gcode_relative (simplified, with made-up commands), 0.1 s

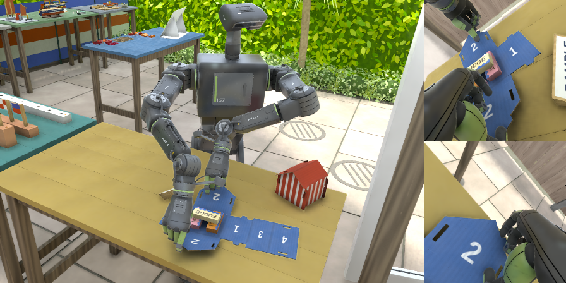R 707 -212 831, -7 3 -100, 96 -27 -8, 34, tips 15 13 109, 15 81 110, 6 44 75, -10 40 66, -21 39 59. L 454 -111 833, 8 -3 -100, -93 35 -8, 34, tips 15 -13 109, 15 -81 110, 6 -43 75, -9 -40 66, -21 -39 60. Base. Camera 1516 -239 1578, -88 10 -46, 9 99 5

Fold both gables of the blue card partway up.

T1 G91 G1 X-4.8 Y2.0 Z8.8 A0.0 B0.0 C0.0 S33.9
T2 G91 G1 X4.3 Y-1.8 Z8.6 A0.0 B0.0 C0.0 S33.6
